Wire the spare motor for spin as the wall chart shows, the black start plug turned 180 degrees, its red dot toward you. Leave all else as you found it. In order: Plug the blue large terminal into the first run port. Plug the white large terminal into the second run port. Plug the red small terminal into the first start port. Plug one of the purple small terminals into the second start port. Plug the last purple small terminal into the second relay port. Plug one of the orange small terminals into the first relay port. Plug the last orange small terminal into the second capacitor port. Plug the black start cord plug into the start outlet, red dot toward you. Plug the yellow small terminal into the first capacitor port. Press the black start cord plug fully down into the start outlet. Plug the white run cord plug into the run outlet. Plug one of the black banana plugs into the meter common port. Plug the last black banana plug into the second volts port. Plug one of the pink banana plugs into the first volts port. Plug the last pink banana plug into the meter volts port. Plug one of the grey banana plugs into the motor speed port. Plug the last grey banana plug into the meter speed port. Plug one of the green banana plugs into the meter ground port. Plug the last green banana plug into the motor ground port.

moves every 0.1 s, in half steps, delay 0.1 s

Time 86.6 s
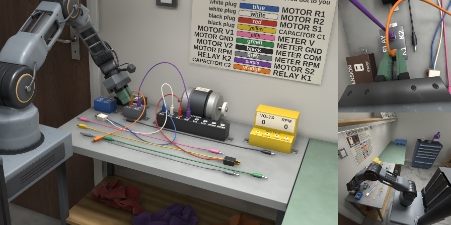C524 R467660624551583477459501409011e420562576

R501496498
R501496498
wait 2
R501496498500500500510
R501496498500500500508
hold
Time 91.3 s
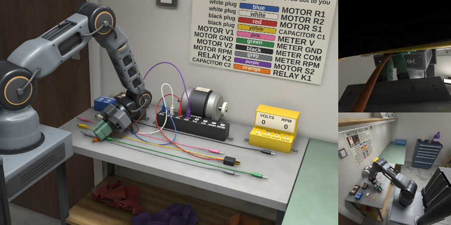C524 R444668569432551447561500421011e447570564

hold
R499502498
R495498494
R488498490
R483498487
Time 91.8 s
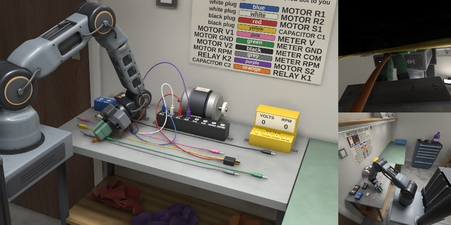C524 R444668568432551447562500421011e447570564

R483498487
R486500490500500500510
R491500493500500500506
hold
hold
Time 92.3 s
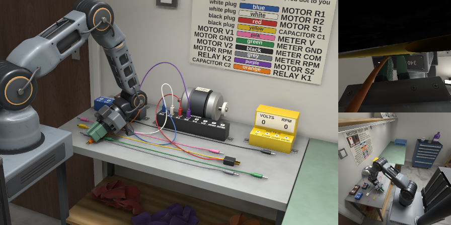C524 R440668565433552447562500421015e446567563

R501500502
R503506503497500503500
R505510504496500505500
R503510503496500505500
R501508502
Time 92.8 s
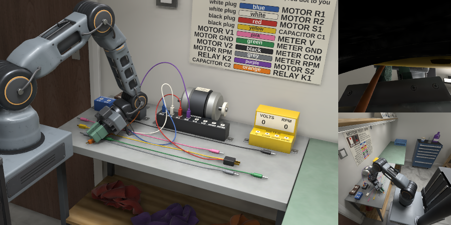C524 R441669566431549446561500421017e447570564

R500506500
hold
R500504500501500498483
hold
hold
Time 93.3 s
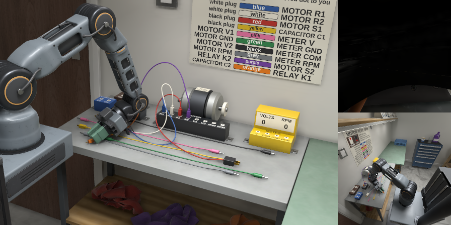C524 R441670566431548446561500421017e447571565

hold
hold
hold
hold
hold
